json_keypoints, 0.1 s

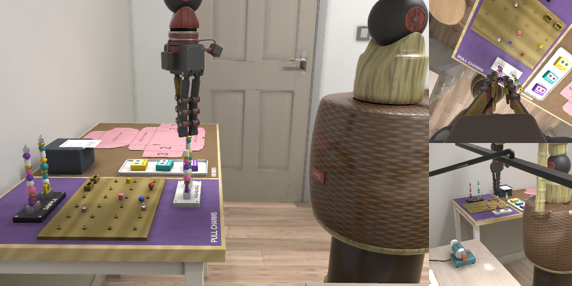R 540 -2 176, -1 0 -100, 38 -93 0, 14. Base. Camera 661 808 368, -22 -94 -27, -97 22 1
{"arm": {"points": [541.0, -2.0, 295.5, 533.9, 13.7, 175.6, 546.6, -17.6, 175.5]}, "base": [0.0, 0.0, 0.000]}

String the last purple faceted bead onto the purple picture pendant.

{"arm": {"points": [538.5, -3.3, 291.0, 532.2, 10.3, 171.0, 543.2, -16.8, 170.9]}, "base": [0.2, 0.1, 0.000]}
